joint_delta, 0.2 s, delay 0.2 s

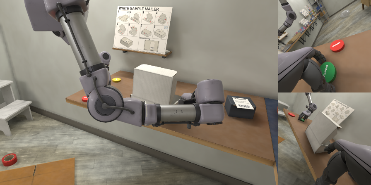R joints 12 20 75 -112 89 89, 448 -193 941, 2 20 -98, 9 97 21, 96, tips 15 -12 123, 26 106 124, 5 106 125, -11 40 66, -27 38 60. L joints -45 44 96 -95 58 64, 111 309 834, 0 0 -100, 6 100 0, 79, tips 15 0 124, 25 -94 125, 5 -94 125, -11 -40 66, -27 -38 60. Torso joints 587. Base. Camera 142 -815 1350, 16 89 -42, 98 -17 2

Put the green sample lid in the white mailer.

Rt500500500i500499500m500500500r500500500l500500500 L500500499498499500488t500493500i500505500m500505500r500500500l500500499 B500500500
